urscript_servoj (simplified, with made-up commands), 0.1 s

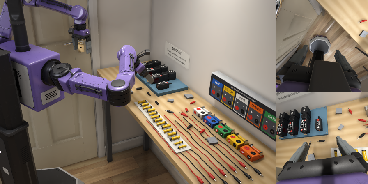R joints 112 90 75 128 37 84 42, 511 -389 143, 63 -16 -76, -37 -92 -12, 94. L joints 154 6 45 95 1 -85 74, 440 19 227, 0 0 -100, 0 -100 0, 94. Torso joints 650. Base. Camera -684 -1182 823, 72 51 -48, 58 -81 1
right: servoj([1.9566, 1.5739, 1.3025, 2.2290, 0.6484, 1.4652, 0.7352])
right: rq_move(0)
left: servoj([2.6832, 0.1074, 0.7913, 1.6590, 0.0111, -1.4812, 1.2848])
left: rq_move(0)
set_torso([0.650])
set_base([0.000, 0.000, 0.0000])

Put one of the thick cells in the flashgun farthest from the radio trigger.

right: servoj([1.9612, 1.6131, 1.3021, 2.2629, 0.5788, 1.6496, 0.6841])
set_base([0.000, 0.000, 0.0002])
